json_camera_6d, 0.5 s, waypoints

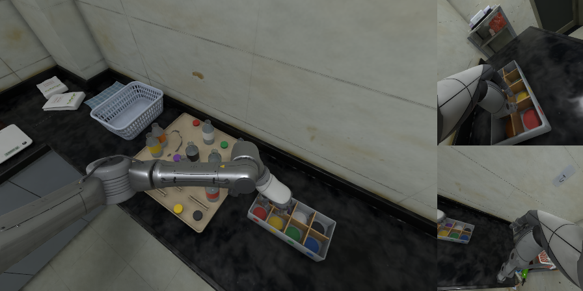R 283 215 158, 3 60 80, 81 -48 33, 104, tips 9 -10 133, 25 112 135, 7 113 135, -11 113 131. L 178 210 639, 10 62 78, -86 -33 38, 7, tips 16 -34 134, 17 -67 135, 7 -47 77, -11 -44 69. Base. Camera 1470, -3 -60 -80
{"right": {"position": [0.283, 0.215, 0.158], "rotation": [-0.582, -0.639, 0.503, 0.813, -0.478, 0.333], "gripper": 0.104, "thumb": [0.009, -0.010, 0.133], "index": [0.025, 0.112, 0.135], "middle": [0.007, 0.113, 0.135], "ring": [-0.011, 0.113, 0.131]}, "left": {"position": [0.178, 0.210, 0.639], "rotation": [-0.494, 0.709, -0.504, -0.864, -0.333, 0.379], "gripper": 0.007, "thumb": [0.016, -0.034, 0.134], "index": [0.017, -0.067, 0.135], "middle": [0.007, -0.047, 0.077], "ring": [-0.011, -0.044, 0.069]}, "base": [0.000, 0.000, 0.000]}

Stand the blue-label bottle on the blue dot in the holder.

{"right": {"position": [0.283, 0.215, 0.158], "rotation": [-0.582, -0.640, 0.502, 0.813, -0.478, 0.333], "gripper": 0.104, "thumb": [0.009, -0.010, 0.133], "index": [0.025, 0.112, 0.135], "middle": [0.007, 0.113, 0.135], "ring": [-0.011, 0.113, 0.131]}, "left": {"position": [0.178, 0.201, 0.627], "rotation": [-0.495, 0.707, -0.505, -0.863, -0.333, 0.379], "gripper": 0.007, "thumb": [0.016, -0.034, 0.134], "index": [0.017, -0.067, 0.135], "middle": [0.007, -0.047, 0.081], "ring": [-0.011, -0.044, 0.071]}, "base": [0.000, 0.000, 0.000]}
